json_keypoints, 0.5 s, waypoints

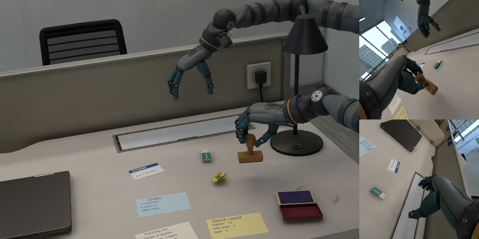R 597 -319 159, -3 -4 -100, 99 -11 -2, 83, tips 15 -3 125, 21 96 125, 4 96 125, -12 96 122, -28 97 106. L 516 -67 119, 31 -29 -90, -66 62 -43, 22, tips 15 -28 124, 21 -64 126, 4 -65 126, -12 -58 122, -27 -60 109. Camera 926 1029 726, -19 -89 -42, -97 24 -7
{"right": {"points": [599.9, -314.4, 279.3, 545.2, -313.3, 160.6, 648.0, -324.5, 158.2], "thumb": [15.1, -2.5, 124.5], "index": [21.3, 95.8, 125.1], "middle": [3.9, 96.1, 125.5], "ring": [-12.4, 96.2, 121.9], "little": [-28.2, 96.9, 106.2]}, "left": {"points": [478.8, -31.7, 227.3, 502.6, -53.9, 109.9, 530.0, -79.7, 127.7], "thumb": [15.2, -27.8, 124.1], "index": [21.4, -64.1, 125.5], "middle": [3.8, -64.8, 125.7], "ring": [-12.4, -58.4, 121.7], "little": [-27.4, -60.4, 109.1]}}

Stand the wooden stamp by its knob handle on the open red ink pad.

{"right": {"points": [599.8, -313.9, 279.3, 544.9, -312.9, 160.7, 648.1, -324.1, 158.3], "thumb": [15.2, -2.7, 124.5], "index": [21.2, 95.8, 125.1], "middle": [3.9, 96.3, 125.5], "ring": [-12.4, 97.0, 121.7], "little": [-28.1, 97.1, 106.4]}, "left": {"points": [426.5, 73.6, 220.4, 453.8, 46.5, 106.0, 471.2, 29.6, 117.2], "thumb": [15.3, -35.4, 122.3], "index": [21.1, -59.8, 124.5], "middle": [4.0, -61.3, 124.7], "ring": [-12.4, -58.3, 121.7]}}
